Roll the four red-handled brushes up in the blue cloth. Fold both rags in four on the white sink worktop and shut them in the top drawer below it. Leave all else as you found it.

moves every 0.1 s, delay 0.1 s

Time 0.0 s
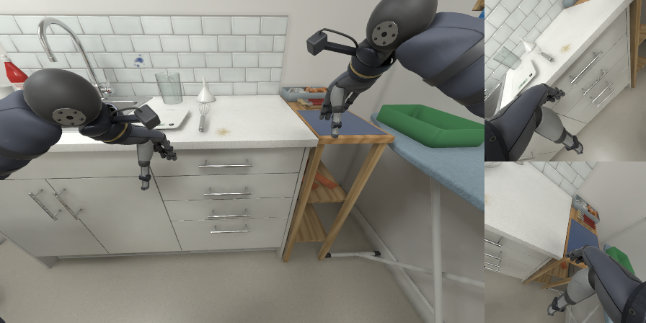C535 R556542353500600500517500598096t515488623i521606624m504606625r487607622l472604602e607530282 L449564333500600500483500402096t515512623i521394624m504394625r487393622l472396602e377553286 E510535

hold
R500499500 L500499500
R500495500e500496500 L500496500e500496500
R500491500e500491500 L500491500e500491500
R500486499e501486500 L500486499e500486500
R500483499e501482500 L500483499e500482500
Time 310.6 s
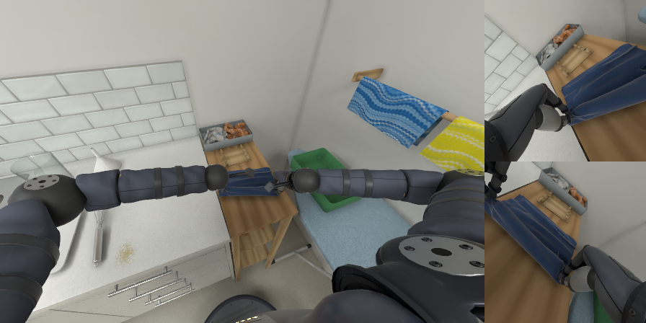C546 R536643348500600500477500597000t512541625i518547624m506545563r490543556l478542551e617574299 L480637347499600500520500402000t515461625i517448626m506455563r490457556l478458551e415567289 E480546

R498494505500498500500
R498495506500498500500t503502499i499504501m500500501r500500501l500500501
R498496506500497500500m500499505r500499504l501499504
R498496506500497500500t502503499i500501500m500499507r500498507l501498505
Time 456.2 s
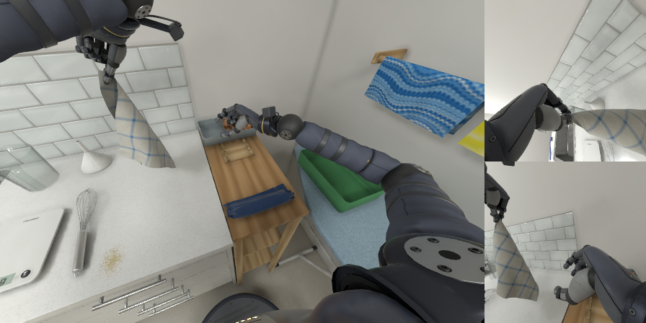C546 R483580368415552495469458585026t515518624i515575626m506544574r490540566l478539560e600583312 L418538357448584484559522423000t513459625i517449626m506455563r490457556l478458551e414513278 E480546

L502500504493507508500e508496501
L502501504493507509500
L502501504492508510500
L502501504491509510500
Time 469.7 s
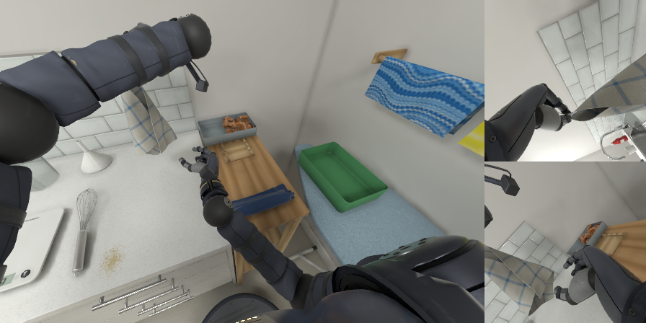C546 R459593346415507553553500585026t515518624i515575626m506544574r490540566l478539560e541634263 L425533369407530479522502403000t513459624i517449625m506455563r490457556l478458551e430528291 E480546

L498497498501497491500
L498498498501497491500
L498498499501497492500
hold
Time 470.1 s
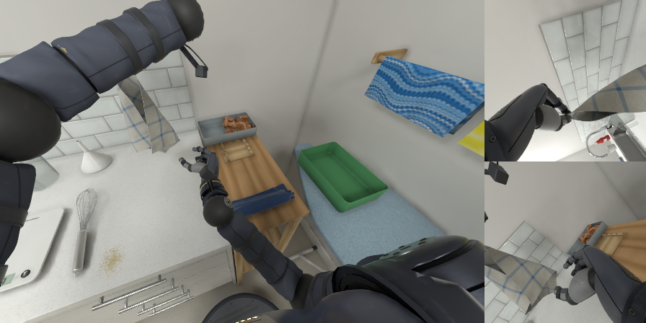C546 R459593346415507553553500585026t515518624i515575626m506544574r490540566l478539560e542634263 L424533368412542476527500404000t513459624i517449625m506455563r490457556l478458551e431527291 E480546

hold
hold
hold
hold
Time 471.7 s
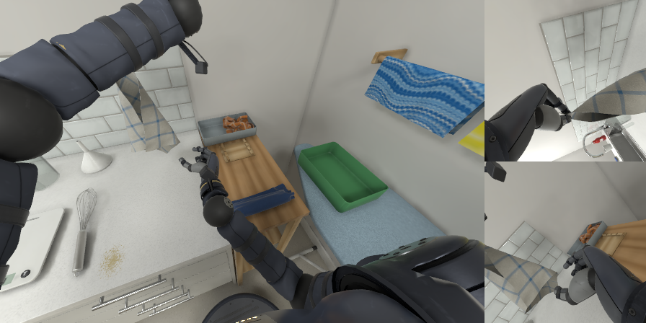C546 R459593346415507553553500585026t515518624i515575626m506544574r490540566l478539560e542634263 L424533368413543475527500404000t513459625i517449625m506455563r490457556l478458551e432527291 E480546

hold
hold
hold
hold
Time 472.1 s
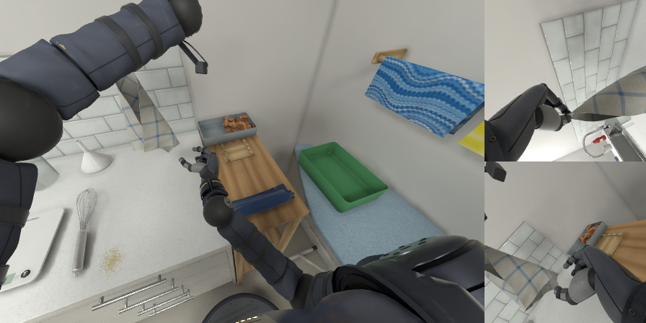C546 R459593346415507553553500585026t515518624i515575626m506544574r490540566l478539560e542634263 L424533368413543475527500404000t513459625i517449625m506455563r490457556l478458551e432527291 E480546

hold
hold
hold
hold
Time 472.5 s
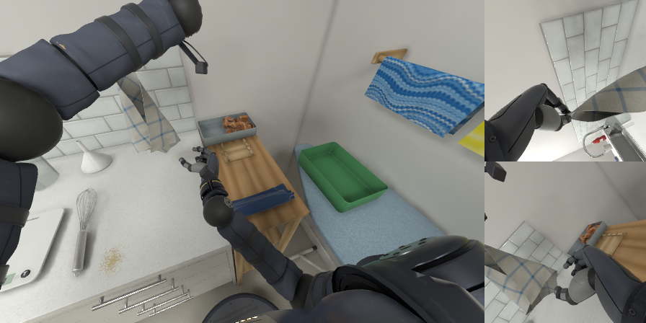C546 R459593346415507553553500585026t515518624i515575626m506544574r490540566l478539560e542634263 L424533368413543475527500404000t513459625i517449625m506455563r490457556l478458551e432527291 E480546

hold
hold
hold
hold
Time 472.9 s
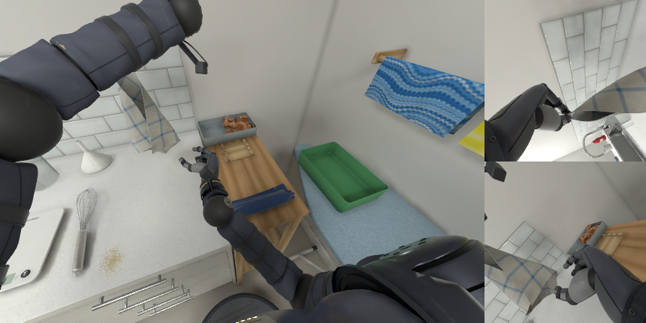C546 R459593346415507553553500585026t515518624i515575626m506544574r490540566l478539560e542634263 L424533368413543475527500404000t513459625i517449625m506455563r490457556l478458551e432527291 E480546

hold
hold
hold
hold
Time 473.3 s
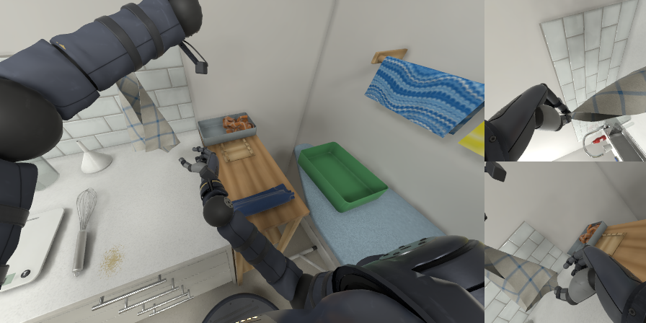C546 R459593346415507553553500585026t515518624i515575626m506544574r490540566l478539560e542634263 L424533368413543475527500404000t513459624i517449625m506455563r490457556l478458551e432527291 E480546

hold
hold
hold
hold
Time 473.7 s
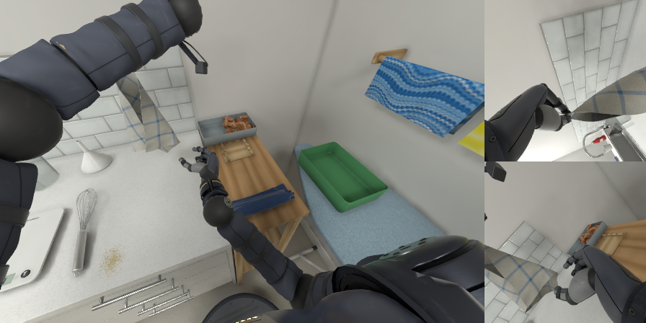C546 R459593346415507553553500585026t515518624i515575626m506544574r490540566l478539560e542634263 L424533368413543475527500404000t513459625i517449625m506455563r490457556l478458551e432527291 E480546

hold
hold
hold
hold
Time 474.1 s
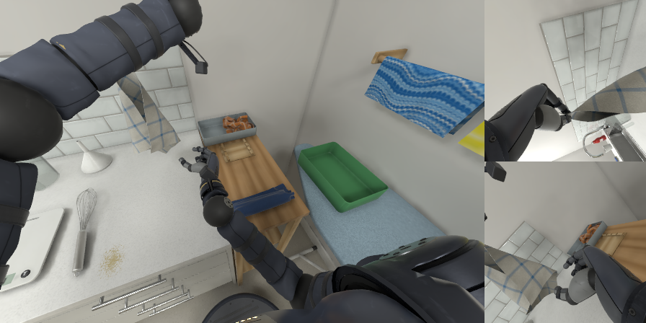C546 R459593346415507553553500585026t515518624i515575626m506544574r490540566l478539560e542634263 L424533368413543475527500404000t513459624i517449625m506455563r490457556l478458551e432527291 E480546

hold
hold
hold
hold
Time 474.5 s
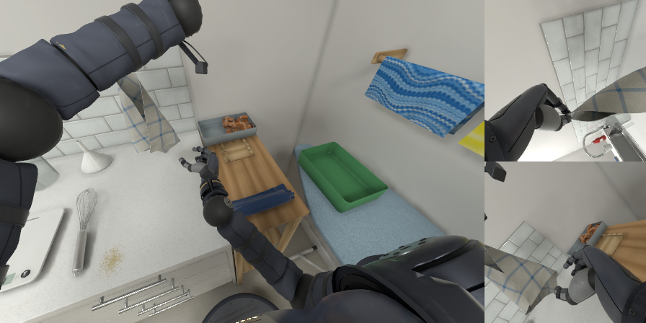C546 R459593346415507553553500585026t515518624i515575626m506544574r490540566l478539560e542634263 L424533368413543475527500404000t513459625i517449625m506455563r490457556l478458551e432527291 E480546

hold
hold
hold
hold
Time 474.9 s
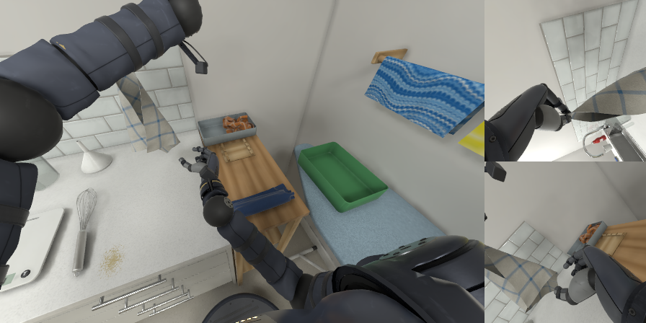C546 R459593346415507553553500585026t515518624i515575626m506544574r490540566l478539560e542634263 L424533368413543475527500404000t513459625i517449625m506455563r490457556l478458551e432527291 E480546

hold
hold
hold
hold
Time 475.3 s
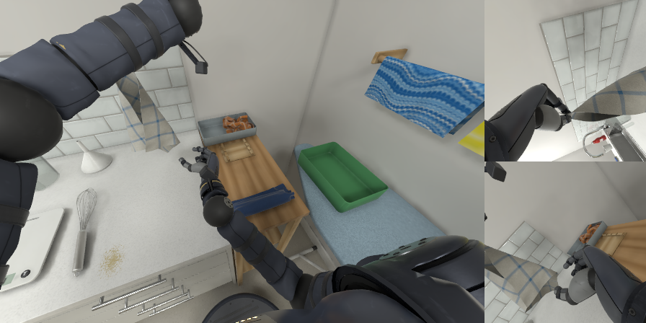C546 R459593346415507553553500585026t515518624i515575626m506544574r490540566l478539560e542634263 L424533368413543475527500404000t513459625i517449625m506455563r490457556l478458551e432527291 E480546

hold
hold
hold
hold
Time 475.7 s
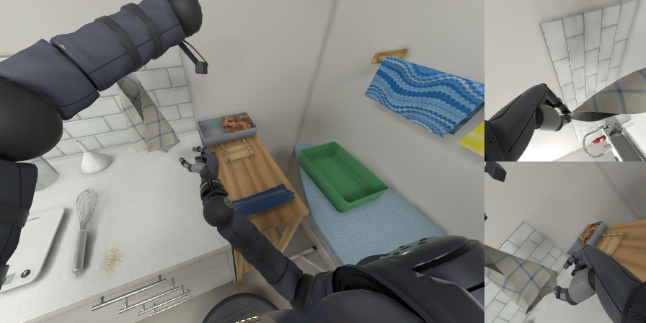C546 R459593346415507553553500585026t515518624i515575626m506544574r490540566l478539560e542634263 L424533368413543475527500404000t513459624i517449625m506455563r490457556l478458551e432527291 E480546

hold
hold
hold
hold
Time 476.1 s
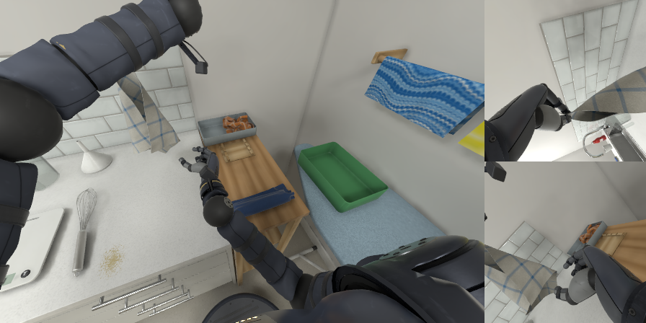C546 R459593346415507553553500585026t515518624i515575626m506544574r490540566l478539560e542634263 L424533368413543475527500404000t513459624i517449625m506455563r490457556l478458551e432527291 E480546

R496494499501502501500t500501500i500498499e496499507
R492487499502504502500i500499500e492497514
R489483500502504503500e489496517
R488483500502504503500e488494518
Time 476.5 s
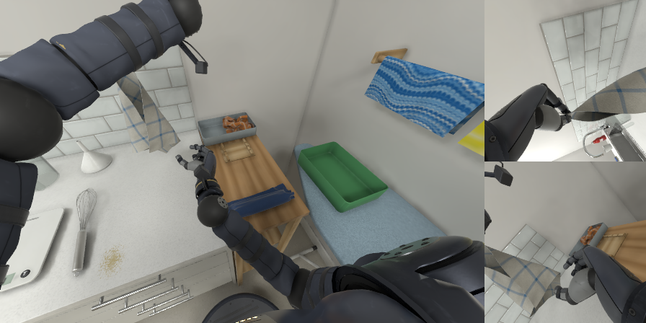C546 R456589346417504556556499583025t515519624i515574625m506544574r490540566l478539560e540634265 L424533368413543475527500404000t513459625i517449625m506455563r490457556l478458551e432527291 E480546

R488482499503505504500e487493519
R487479499504506504500e484492520
R485478499504506504500e482489524
R484476499503506505500e482486529 L499500499500500499500
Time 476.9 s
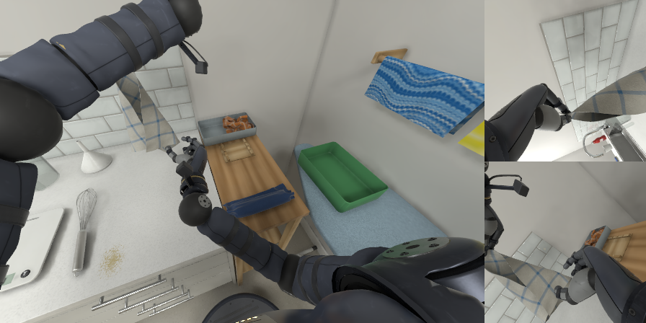C546 R451580346422497562562499578025t515519624i515574626m506544574r490540566l478539560e534631273 L424533368413543475527500404000t513459624i517449625m506455563r490457556l478458551e432527291 E480546

R484475500503507505500e480482532
R483474501504507505500e478479532 L500500500
R483474504504507504500e479476533
R484475509504506504500e481473534
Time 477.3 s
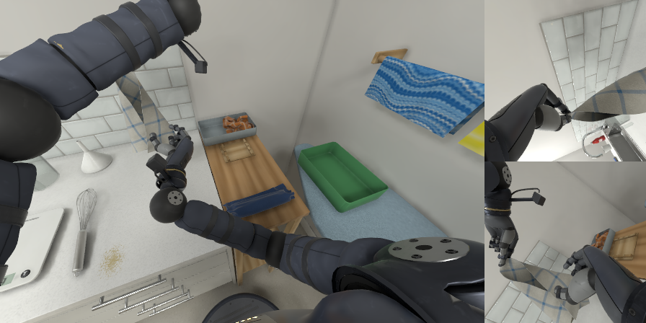C546 R444569347429487569570500571025t515519624i515574626m506544574r490540566l478539560e526624286 L424533368414544476527500404000t513459625i517449625m506455563r490457556l478458551e432527291 E480546

R484477512504505504500e484471533
R485480514503504503500e486470530
R486483515503504502500e488472526
R488486516502503502500e490474522
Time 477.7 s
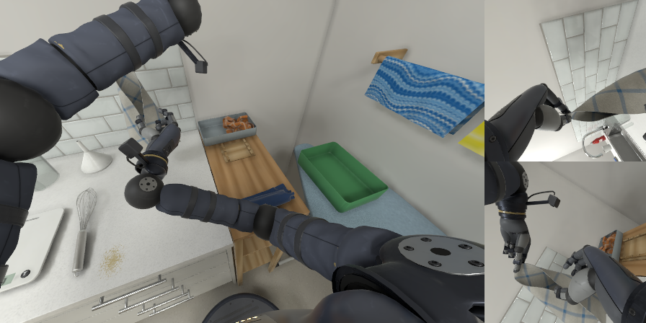C546 R438560353436480574575500566025t515519624i515574626m506544574r490540566l478539560e518612300 L424533368414544476527500404000t513459625i517449625m506455563r490457556l478458551e432527290 E480546

R489490516e493477519
R490493517e496479517
R491496517e498480516
R493497515e499481514
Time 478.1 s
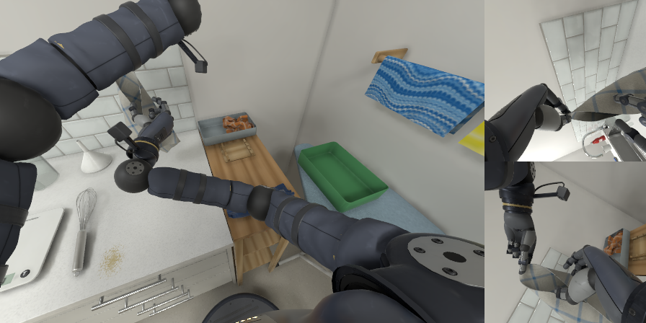C546 R433555360438478575577500564025t515519624i515574626m506544574r490540566l478539560e515601309 L424532368414544476527500404000t513459625i517449625m506455563r490457556l478458551e432526291 E480546

R496498509e500488508
hold
hold
R500500499
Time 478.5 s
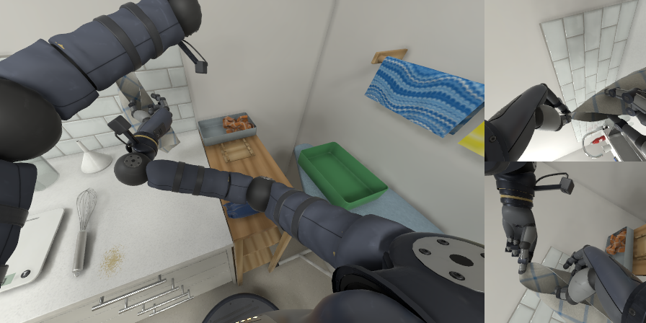C546 R432555363437478575577500564025t515519624i515574626m506544574r490540566l478539560e514596312 L424533368414544476527500404000t513459625i517449625m506455563r490457556l478458551e432527291 E480546

hold
hold
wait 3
R501500501t500502500i500497500
R502501502501500500500t500510500i500488500e503495506
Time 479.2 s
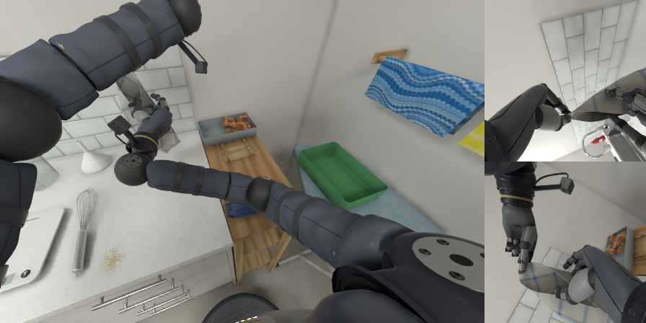C546 R431555363437478575577500564025t515519624i515574626m506544574r490540566l478539560e514596312 L424533368414544475527500404000t513459625i517449625m506455563r490457556l478458551e432527291 E480546

R502502503t500511500e505493508
R502502504t500509500i500493499e504493507
R502502504t500503500i500497499e503494506
R502502503i500496499e503494506
